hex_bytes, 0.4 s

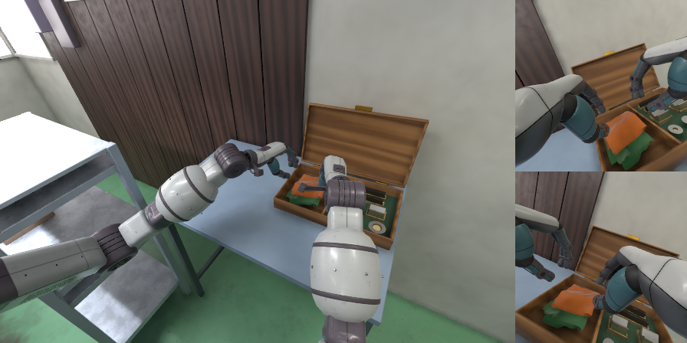R 184 545 636, -7 84 53, 37 -47 80, 26, tips 22 35 153, 30 81 154, 6 81 154. L 77 542 701, 51 84 17, -54 47 -70, 27, tips 21 -34 153, 30 -81 154, 6 -82 154. Base. Camera 1554, -5 61 79, 100 8 0

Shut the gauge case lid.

7EB853773853813822C858008008008008008008008008007E57AD7647B18037E1C68800800800800800800800800800800800800
